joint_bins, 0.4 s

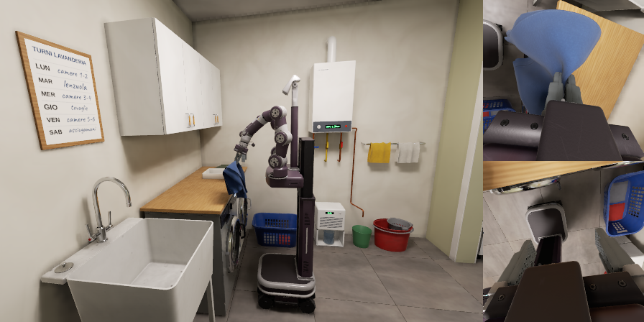R joints 7 -10 30 109 0 51 -8, 351 -227 1124, 1 0 -100, 1 -100 0, 94. L joints -26 -14 14 127 -31 41 140, 358 129 1173, 39 19 -90, 92 2 40, 7. Torso joints 772. Base. Camera 70 1630 1484, 16 -97 -19, -99 -16 -3

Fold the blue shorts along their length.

128 128 128 128 128 127 128 255 131 143 141 129 127 109 131 13 129 128 128 128
